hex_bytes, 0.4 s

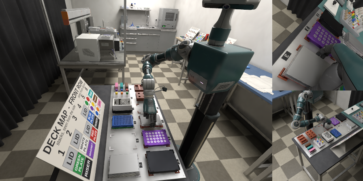R 123 590 575, 0 100 1, 11 1 -99, 85, tips 15 -3 124, 24 97 125, 7 97 125, -10 43 56, -22 41 51. Base. Camera 613, 3 55 84, 100 -5 0

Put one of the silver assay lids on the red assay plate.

74978158D8008008000918017C47FE80182F7FF80182F8008027EF8177F97F7817800800800
